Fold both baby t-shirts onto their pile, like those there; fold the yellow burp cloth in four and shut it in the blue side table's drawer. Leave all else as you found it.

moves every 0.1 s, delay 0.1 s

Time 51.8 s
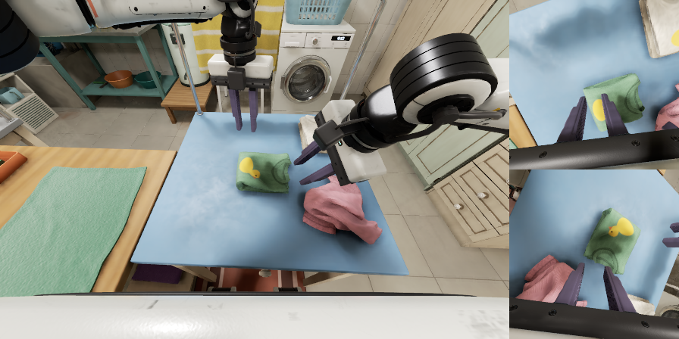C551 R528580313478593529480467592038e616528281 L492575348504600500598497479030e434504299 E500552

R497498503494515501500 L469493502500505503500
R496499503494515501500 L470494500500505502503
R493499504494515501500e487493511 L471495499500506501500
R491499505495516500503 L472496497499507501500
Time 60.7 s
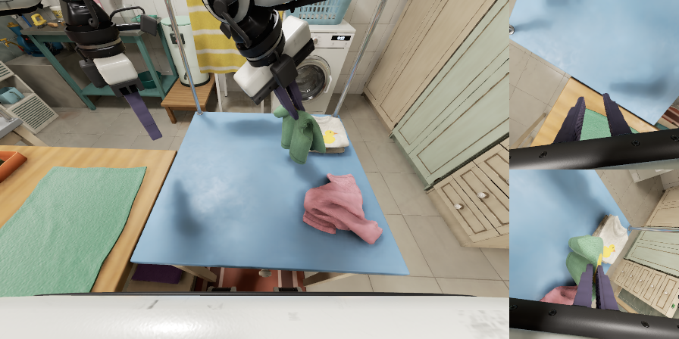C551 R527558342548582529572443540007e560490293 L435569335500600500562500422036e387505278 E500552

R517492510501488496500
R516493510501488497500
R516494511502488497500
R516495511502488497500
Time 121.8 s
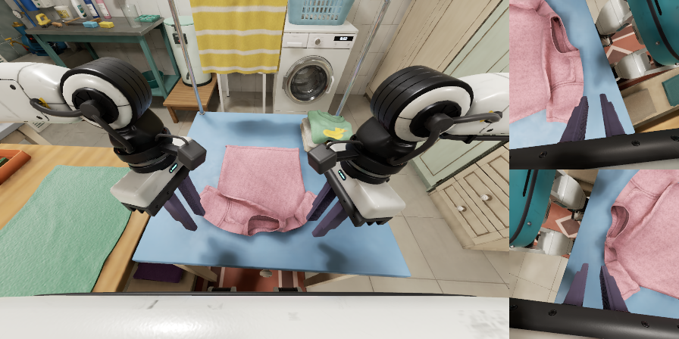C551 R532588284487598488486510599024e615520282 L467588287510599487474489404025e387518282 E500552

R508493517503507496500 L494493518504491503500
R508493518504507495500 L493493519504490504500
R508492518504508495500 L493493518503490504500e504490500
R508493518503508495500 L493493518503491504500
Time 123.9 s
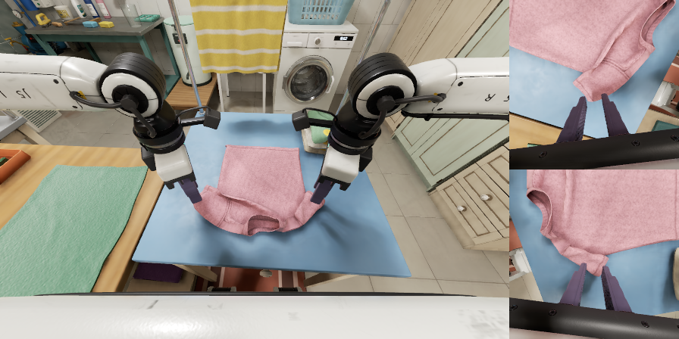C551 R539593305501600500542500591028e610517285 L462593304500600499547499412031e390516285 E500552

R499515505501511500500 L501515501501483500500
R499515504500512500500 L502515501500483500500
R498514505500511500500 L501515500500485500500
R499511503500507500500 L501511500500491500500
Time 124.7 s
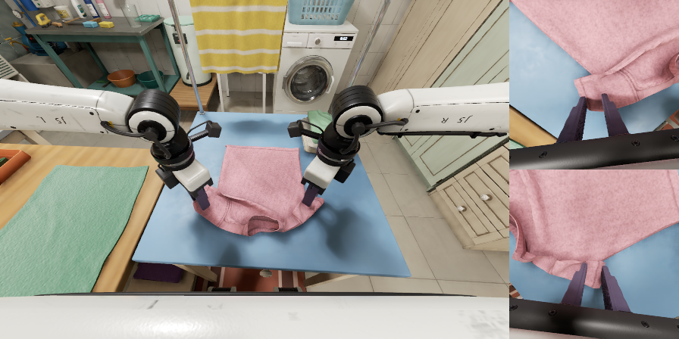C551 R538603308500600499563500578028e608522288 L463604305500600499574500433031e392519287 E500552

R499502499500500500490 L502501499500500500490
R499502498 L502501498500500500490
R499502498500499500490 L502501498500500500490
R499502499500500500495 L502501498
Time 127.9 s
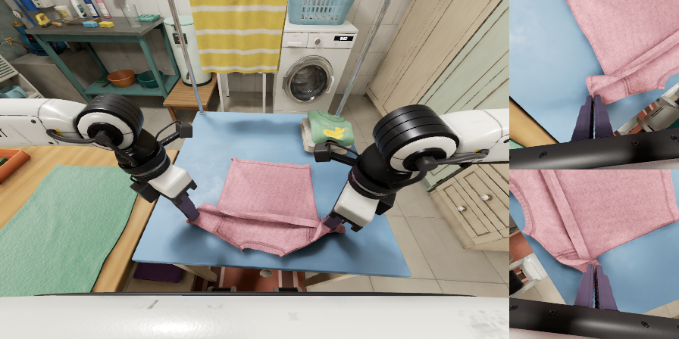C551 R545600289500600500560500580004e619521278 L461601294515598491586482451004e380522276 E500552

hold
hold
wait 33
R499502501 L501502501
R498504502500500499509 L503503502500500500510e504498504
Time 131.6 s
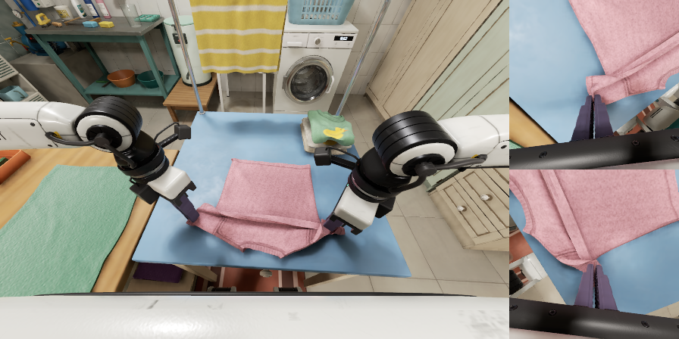C551 R546601289500600500560500580004e619522277 L461601293516598491586482452004e380523276 E500552

R499504502 L502502502e504495503
R501502501500500500523 L500501502500499501524e502497502
hold
R501499500 L500499502
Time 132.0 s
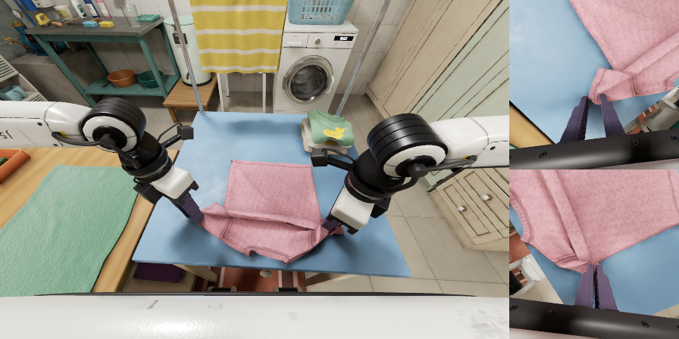C551 R545602289500600500560500580004e618522278 L461602294515598491586482452028e381522277 E500552

R501493501500503500500 L500494502502499503500
R501487502500506500500 L499487502503499505500
R502485502500508500500 L499484502504498506500
R501485502500508500500 L500485502504498507500
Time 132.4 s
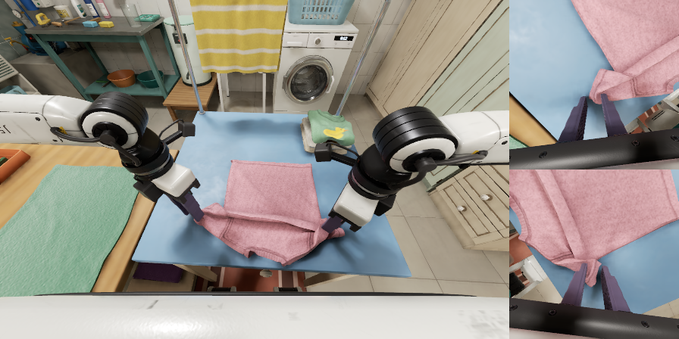C551 R546599290500600500564500577027e619521277 L461599295511599493587487453028e383519278 E500552

R501486504500507500500 L501486504503498507500
R501488508500508500500 L503488508503497506500
R499491514500511500500e497492502 L507492514502496504500
R497495520500514500500 L510495519500495501500
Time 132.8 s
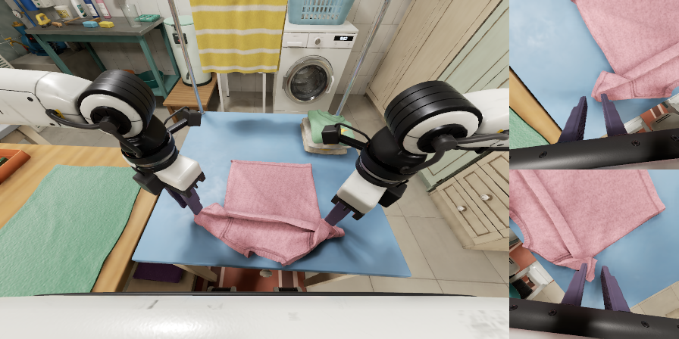C551 R546593292500600500573500568027e620519276 L462593297501600499590498456028e388514282 E500552

R497499524500515500500 L512498524500494500500
R497501526500515499500 L514500527500493500500
R497500528500515500500 L515500528500493500500
R496500528500515500500 L514501528501494500500
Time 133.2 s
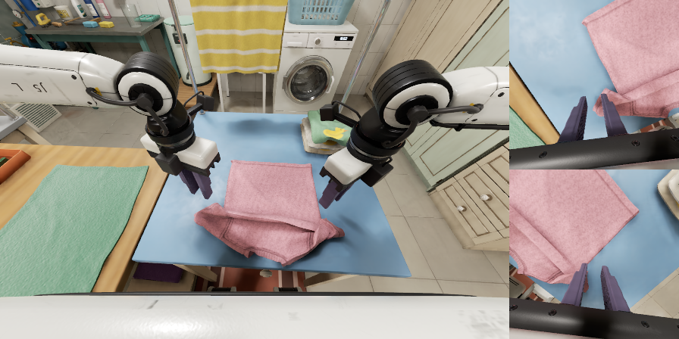C551 R545592302500600500586500550027e616517280 L467592307500600499593500465028e395513288 E500552

R496500528500515500500 L514501528501494500500
R496501528501515500500 L514500528500494500500
R497501528501515500500e489497509 L514500528500494499500
R497501528501515500500 L514500528501493499500
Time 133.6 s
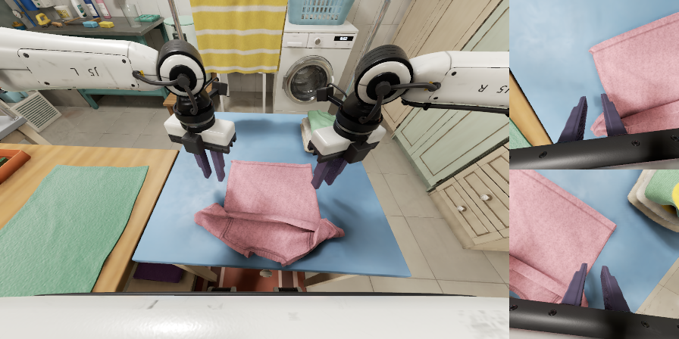C551 R543592315500600499596500529027e611517284 L473592320500600499596500474028e404514293 E500552

R496500528501515500500 L514500528501493500500
R496500527500516500500 L515500528501494500500e523499509
R496500528500516500500 L515500528501494500500
R496500526501514500500 L513500526501494500500
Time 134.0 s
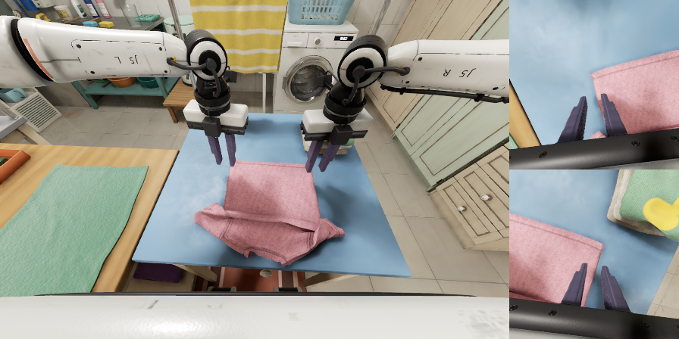C551 R542592327500600499600500505027e605517289 L480592332500600499599500484028e414515298 E500552

R498500516501508500500 L508500516
hold
R500500500
L500500500
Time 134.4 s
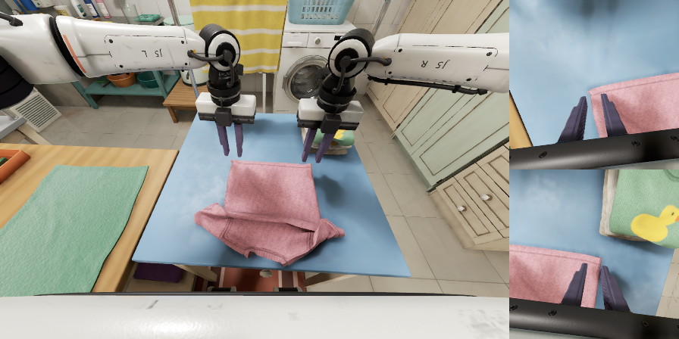C551 R541592334500600499600500491027e601517292 L483592339500600499599500489028e420515300 E500552

R500501500 L500502500
R500507500 L500507499500499500500
R500513500 L501512499500498500500
R500515500500499500500 L501515499
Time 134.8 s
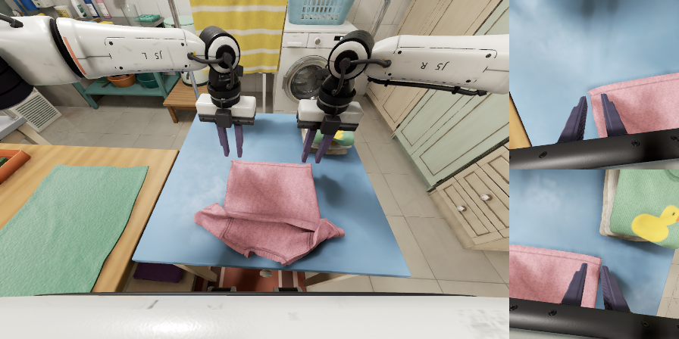C551 R541594334500600500600500491027e602518292 L483593339500600500599500490028e420516300 E500552

R499514500 L501515498500499500500
R499514500500499500500 L501515498500498500500
R500514500 L501514498
R500511501 L501511499
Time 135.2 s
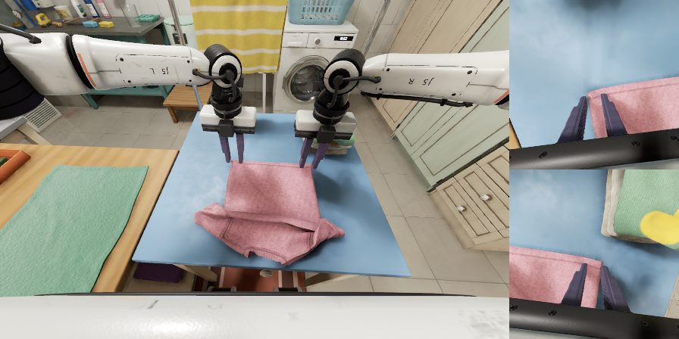C551 R540600334500600499600500493027e601521293 L484600339500600500600500492028e420519301 E500552

R500507501 L500507500
R500506500 L500505501
R500505500500500500495 L500505500500500500495
R499503500 L501503500
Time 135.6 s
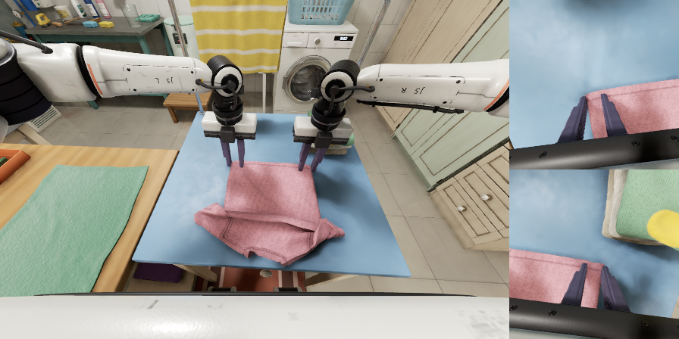C551 R540604335500600500600500493027e601522293 L484604338500600500600500492028e421521301 E500552

R498503500500500500490 L502502500500500500490
L502502500
R499503499500500500495 L502502499500500500495
R498503499 L502502499
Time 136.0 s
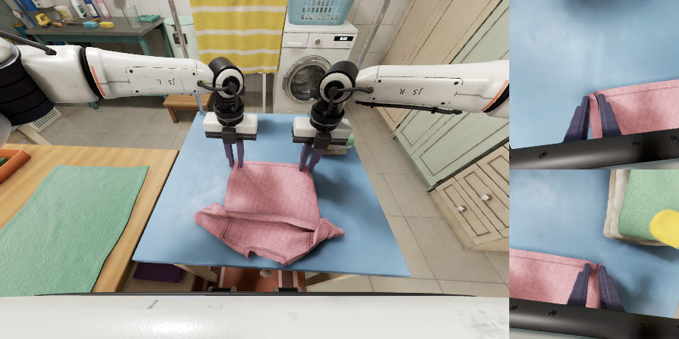C551 R540604335500600500600500493017e601523294 L485604339500600500600500492018e421521302 E500552

R498503499499500500494 L502502500499500500493
R497503500499500500494 L503502500499500500493
R498503500
L501502499
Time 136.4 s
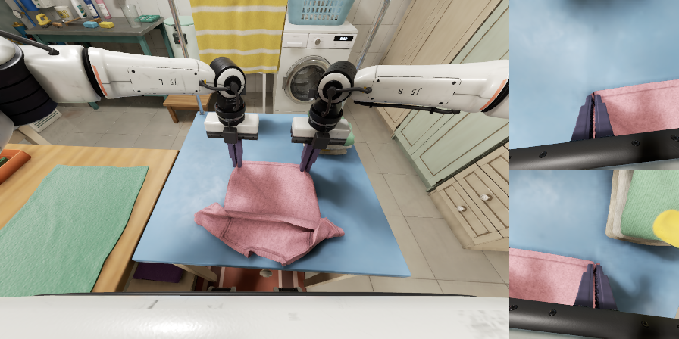C551 R539604335500600500600500493005e600523294 L486604339500600500600500493005e422521302 E500552

hold
hold
hold
R499491500 L499490499
R498479501500499500500 L499478499500499500500
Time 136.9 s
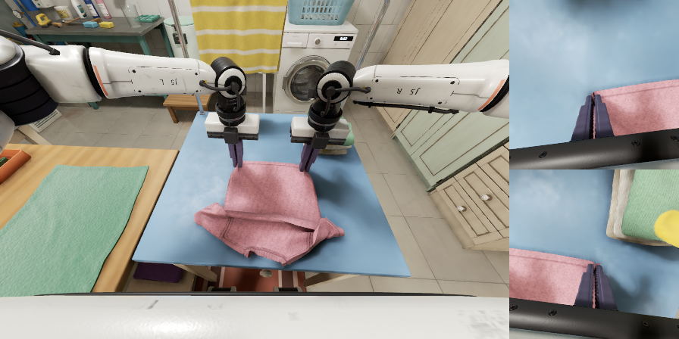C551 R538604335500600500600500493004e600523294 L486604338500600500600500493005e422521302 E500552

R497472502500498500495e497485499 L498471500
R498471501e496484499 L497471499500499500500
R498472501 L497472500
R498473501500499500500 L497473500499498501500
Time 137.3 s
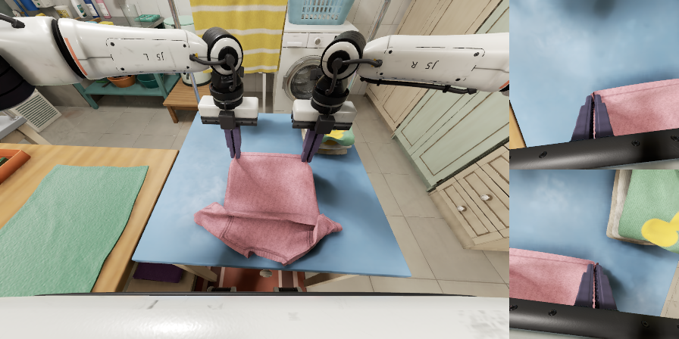C551 R537591335500600500600500495004e599517293 L485591338501600500600499494005e420516300 E500552

R497473502 L498473500
R497473502500499499500 L498474500500499500500
R497474502 L496474501
R496475502 L495474502
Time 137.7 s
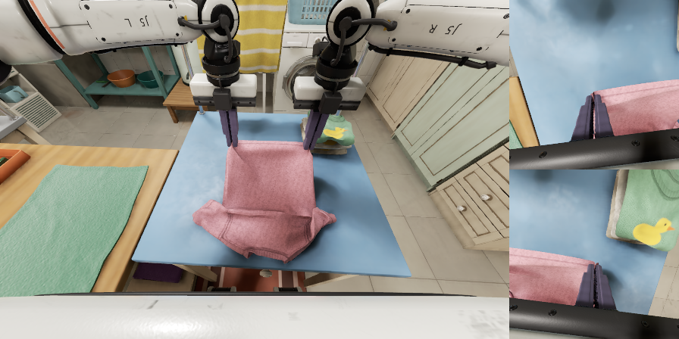C551 R536579336500600500600500496003e597512293 L484579338500600500600500496005e420510299 E500552

R496476502 L496476502
R496477502 L496477502
R495478502 L495478502
R495480503 L495479503
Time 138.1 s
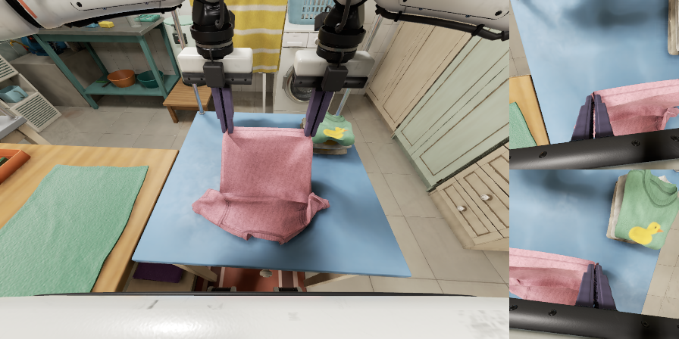C551 R534569337500600500600500496003e595507293 L482568339500600500600500496004e419506297 E500552

R496484505 L495484505e502491497
R496489506 L497489506
R498495504 L498495504
hold
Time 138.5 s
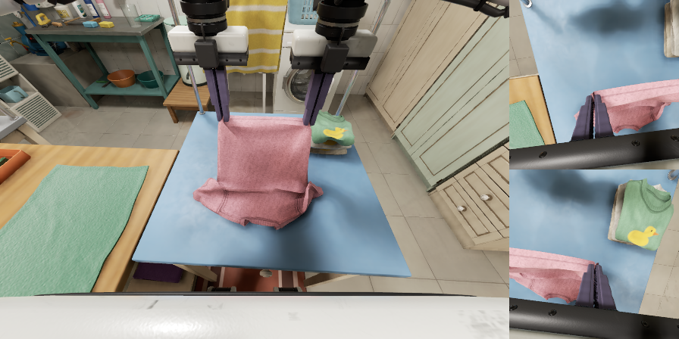C551 R532562339500600500600500496003e591504293 L480562341500600500600500496004e420502296 E500552

R500500500
L500500500
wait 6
R500492498 L499492498
R499484496501500500500 L499484496501500500500
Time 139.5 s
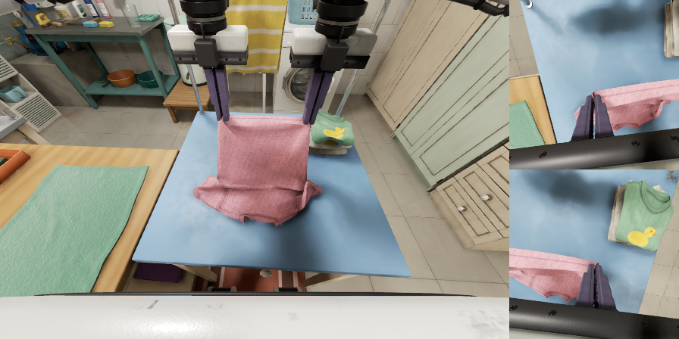C551 R532562339500600500600500496003e591504294 L480562341500600500600500496004e420502296 E500552

R499478494502500500500 L499478494502500500500
R499475493502500500500 L498475492502500500500
R498472492502500500500 L498473492502500500500
R498471492502500500500 L498472492502500500500
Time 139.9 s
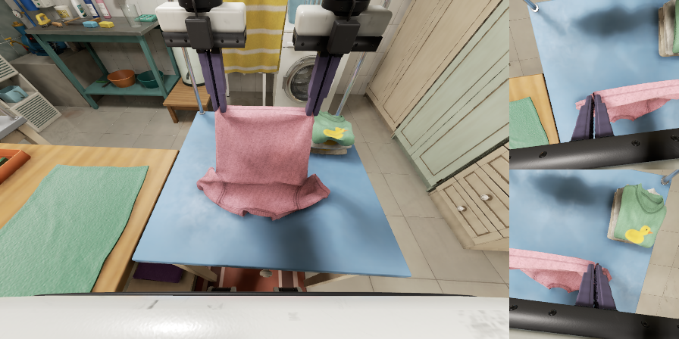C551 R532553337500600502600500496003e591500292 L479553339500600502600500496004e419498294 E500552

R498472492502500500500e498484492 L498472492502500500500
R499475492 L498474493
R499478494501500499500 L499478494501500500500
R499483496501499499500 L499482495502500500500
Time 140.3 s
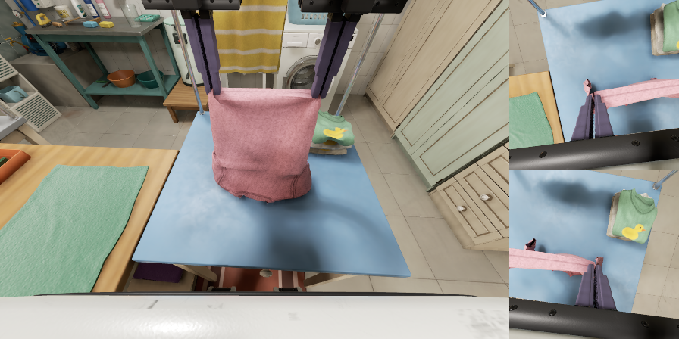C551 R531541333500600505600500496003e590494288 L478541335500600505600500496004e419493290 E500552

R499490498501500500500 L499490497
hold
hold
hold
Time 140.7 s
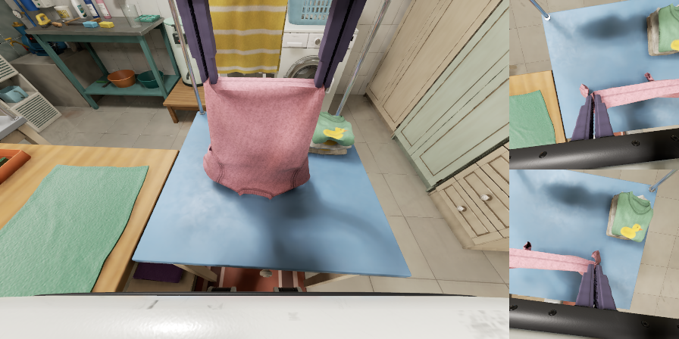C551 R531536332500600507600500496003e589492287 L478536334501600507600500496004e418490289 E500552

hold
hold
hold
hold
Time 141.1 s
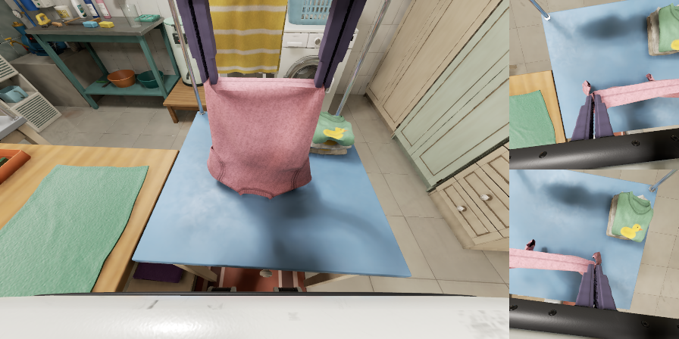C551 R531536332500600506600500496003e589492287 L478536334501600507600500496004e419490289 E500552

hold
hold
hold
hold
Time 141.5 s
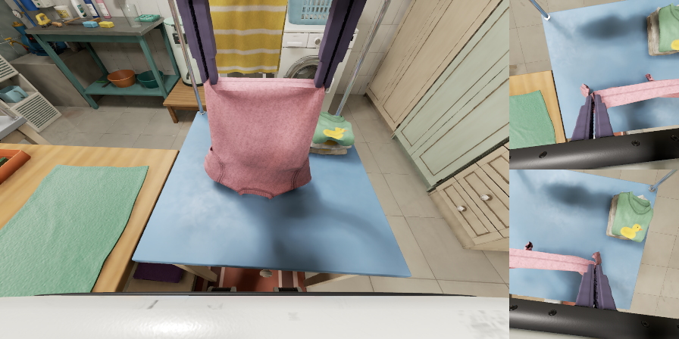C551 R531536332500600506600500496003e589492287 L478536334501600507600500496004e418490289 E500552

hold
hold
hold
hold
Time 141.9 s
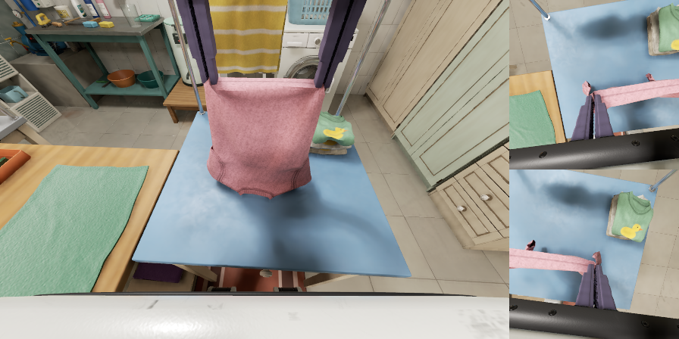C551 R531536332500600506600500496003e589492287 L478536334501600507600500496004e418490289 E500552

hold
hold
hold
hold
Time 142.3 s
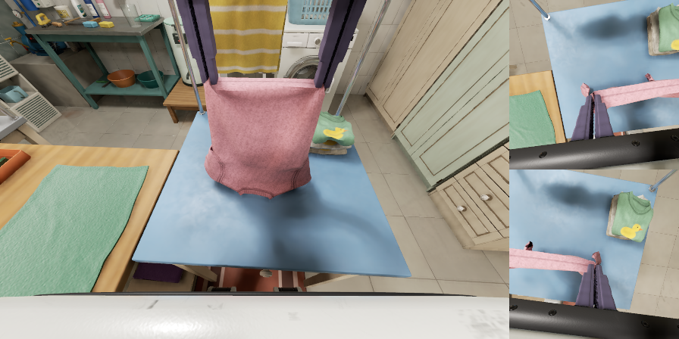C551 R531536332500600506600500496003e589492287 L478536334501600507600500496004e418490289 E500552

hold
hold
hold
hold
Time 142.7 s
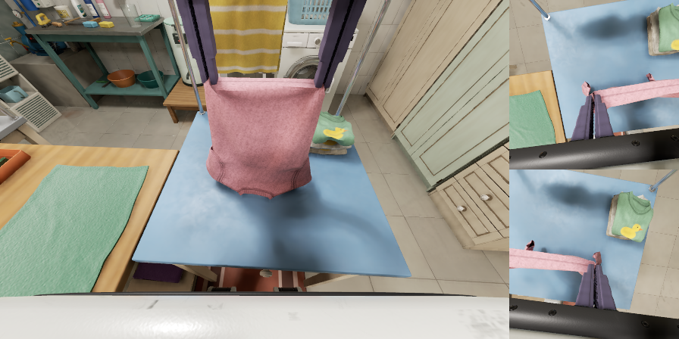C551 R531536332500600506600500496003e589492287 L478536334501600507600500496004e418490289 E500552

hold
hold
hold
hold
hold
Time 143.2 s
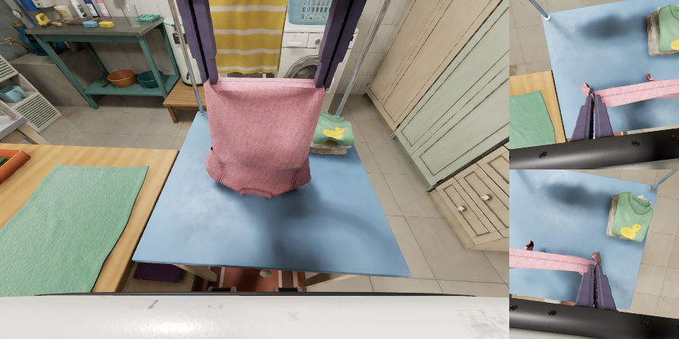C551 R531536332500600506600500496003e589492287 L478536334501600507600500496004e418490289 E500552

hold
hold
hold
hold
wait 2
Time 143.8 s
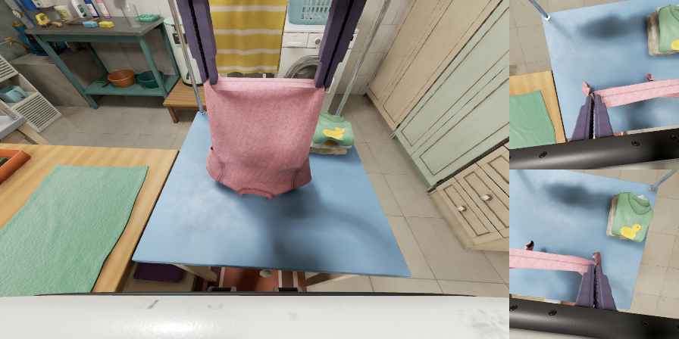C551 R531536332500600506600500496003e589492287 L478536334501600507600500496004e418490289 E500552

hold
R497508505502500500500 L497508506501500500500
R494517511503500500500 L494517512503500500500
R493520514503499500500 L493520514504500500500
R493519514504499500500 L493519513503500500500
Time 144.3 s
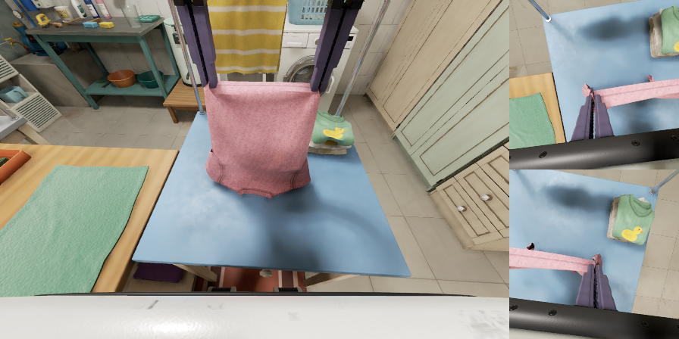C551 R529540334500600509600500496003e589493288 L477540337500600509600500496004e417492290 E500552

R494520513504500500500 L493519513503500500500
R494520513504500500500 L494520514504500500500
R494519514503500500500 L494520514504500500500
R494519515503500500500 L494519514503500500500
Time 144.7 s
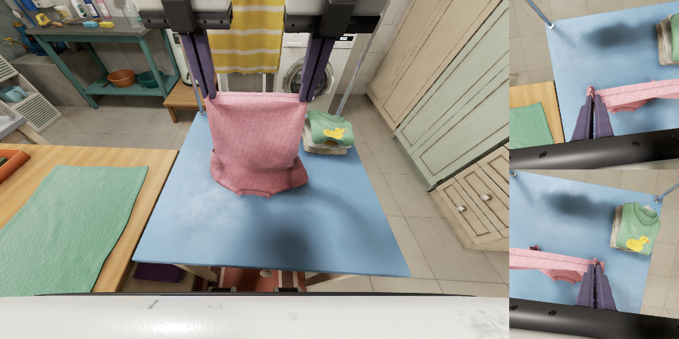C551 R526549340501599514600500497003e588497291 L474549342500599514600500496004e413496291 E500552

R496520516504500500500 L496520516504500500500
R498520517505500500500 L497520518505500500500
R498520518505500500500 L498520518505500499500e498506502
R498520519505500500500 L499519518505500499500
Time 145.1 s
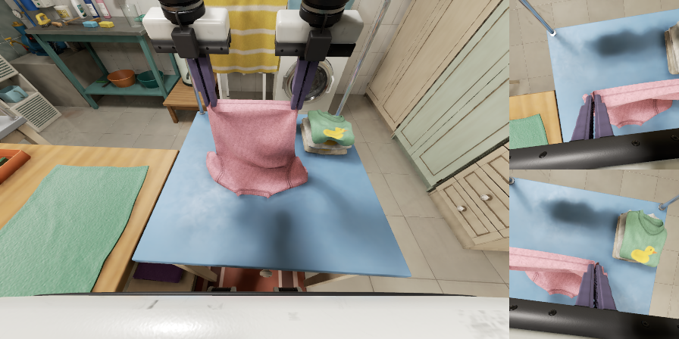C551 R525558347501598520600500496003e587501294 L472557350500598520600500496004e412501292 E500552

R499519519505500500500 L499519519505500500500
R499518517505500500500 L499519517504500500500
R500511510 L500511511
R500503503 L500503504
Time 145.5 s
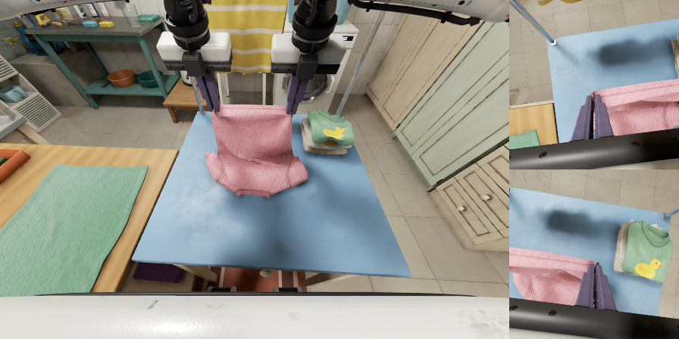C551 R524566355501596527600500496003e586505296 L471566358501596526600500496004e412504294 E500552

hold
hold
hold
hold
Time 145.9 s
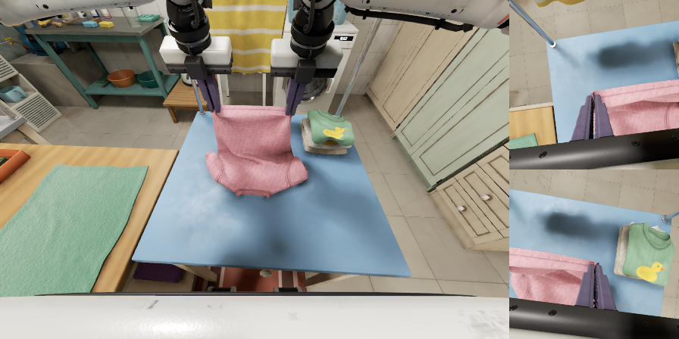C551 R524567356501596527600500496003e586505296 L472567359501596527600500496004e412505294 E500552

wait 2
R500509509502500500500 L499509508502500500500
R499517517504500499500 L499517516504500500500
R499521519504500499500e494507505 L499521520505500500500
R500520519505500500500e497507504 L500520519505500500500
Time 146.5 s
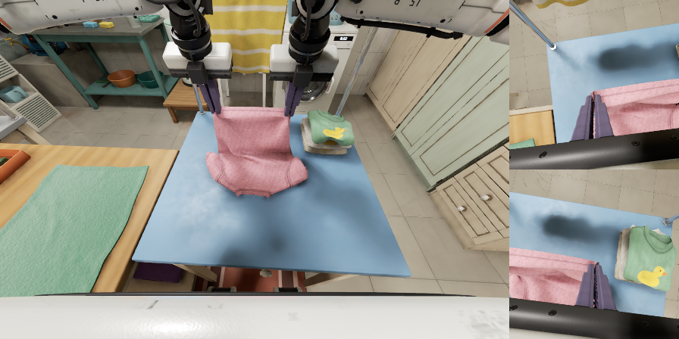C551 R524571360501595530600500496003e584507297 L471570362501596530600500496004e412507295 E500552

R501519518505500500500 L501518518504500500500
R501519518504500500500 L502519518503500500500
R501518518503499500500 L502518518503500500500
R502517518503500500500 L502517518504500499500
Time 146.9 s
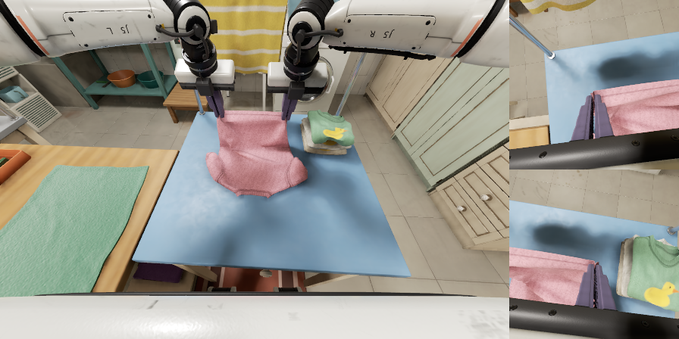C551 R524580368502593536600500496003e582511299 L472580370501594535600500496004e414512297 E500552

R503517518503500500500 L502517518504500499500
R502517518504500500500 L502518518503500500500
R502518518504500500500 L502518518503500500500
R503518518503500500500 L502517518504500500500
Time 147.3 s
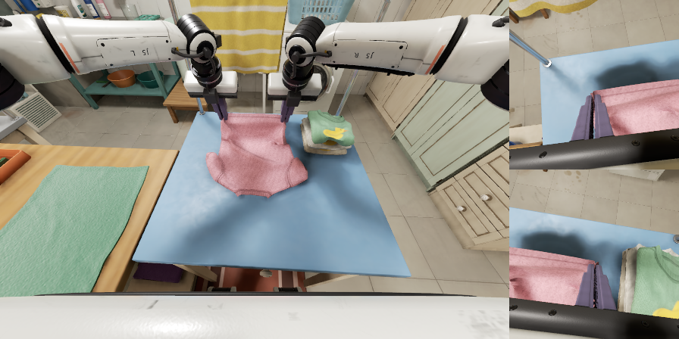C551 R525588376502592540600500496003e580517301 L472588379502592539600500496004e418517300 E500552

R502517518503500500500 L502517518504500500500
R502517518503500500500 L503518518503500500500
R502517518504500500500 L502518518503500500500
R502516517 L502516517503500500500
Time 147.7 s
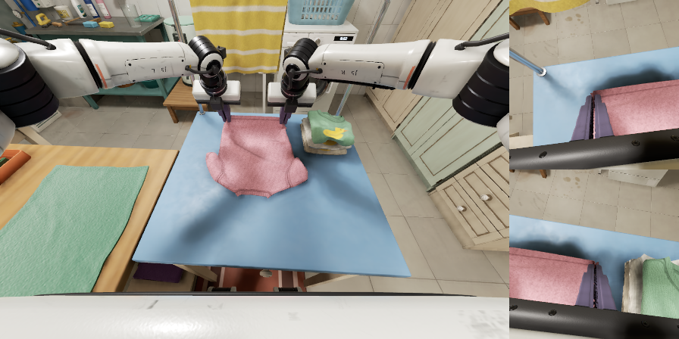C551 R526596385502590544600500496003e577522303 L473595387502590544600500496004e422523302 E500552

R501510510502499500500 L501509510
hold
L500500500501500500500
hold
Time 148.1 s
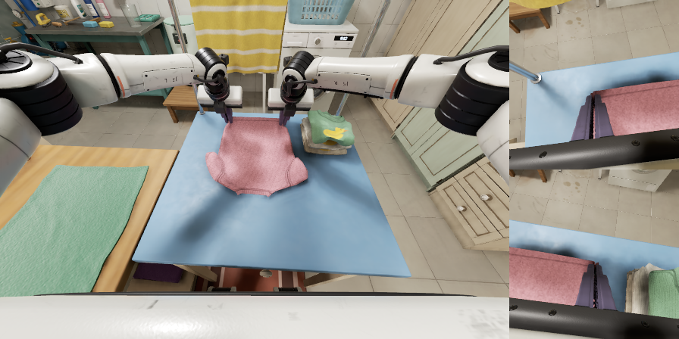C551 R526600389501588547600500497003e575526304 L474600391502589546600500496004e426526303 E500552

hold
hold
hold
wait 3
R499496501501501497500 L500500500499501495500
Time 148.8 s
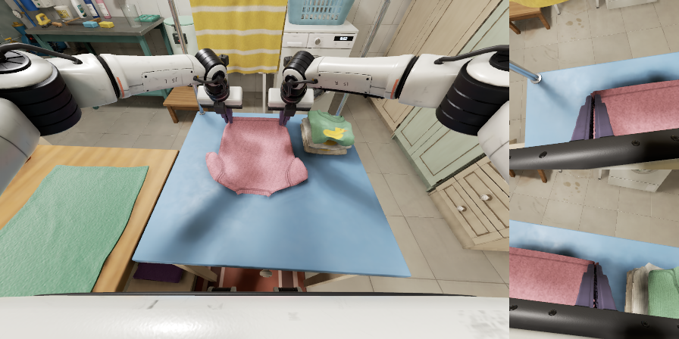C551 R526600389501588547600500497003e575526304 L474600391502589547600500496004e425526303 E500552

R498493501502502495500 L500500500497502490500
R495492500502501495500 L499501500496503488500
R495492500502501495500 L500501500496503488500
R494493500502501494500 L500501500497503488500
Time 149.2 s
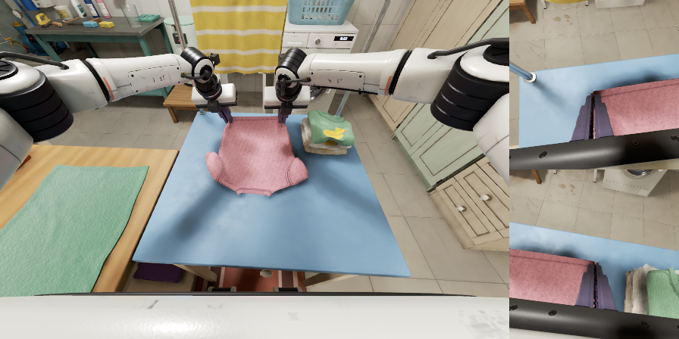C551 R525597389508587549600494495003e572524304 L474600391516589542599486493004e421529302 E500552

R493494500502501494500 L500500500497503488500
R492495500502502495500 L499500500497502488500
R492496500502502495500 L500500500497503488500
R492498500502501494500 L500501500497503488500
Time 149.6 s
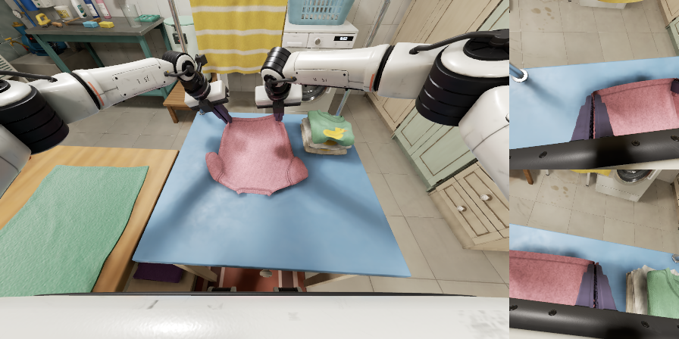C551 R522595389516584551599486492003e566522305 L474600391534586537594467490004e415534301 E500552

R491499500502501494500 L500501500496503488500
R492501500502501495500 L500500500496503488500
R491502500502501495500 L501501499497503489500
R492503500502501495500 L501501499497503489500
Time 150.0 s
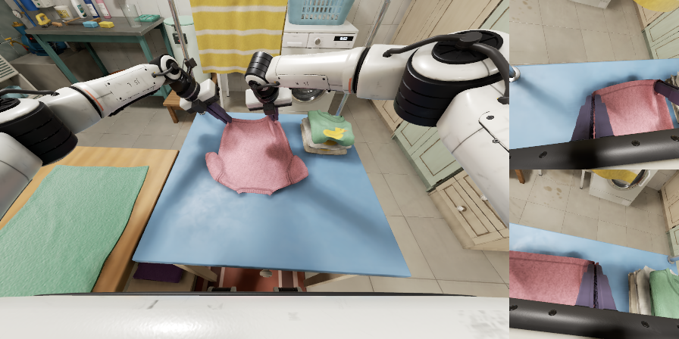C551 R518595389524581553597478490003e558523305 L474601391551580530586450488004e414540300 E500552

R492503500502501495500 L500501500497503489500
R492505500502502495500 L500500500498501493500
R493506500502502494500
R494507500502501494500 L500500500
